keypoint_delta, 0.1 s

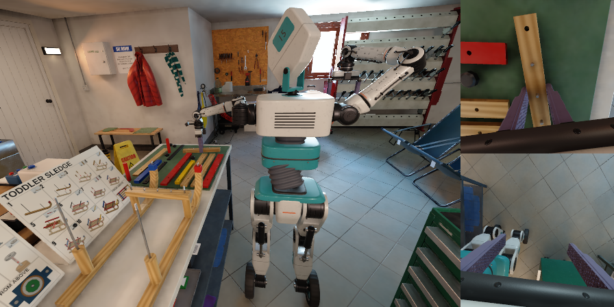R 621 236 1211, 0 100 0, 99 0 -16, 128. L -235 579 1411, 0 100 0, -1 0 100, 35. Base. Camera 602, -2 40 92, 100 4 0

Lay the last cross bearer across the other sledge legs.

R500500500 L500488500500500465500500535 B500500500
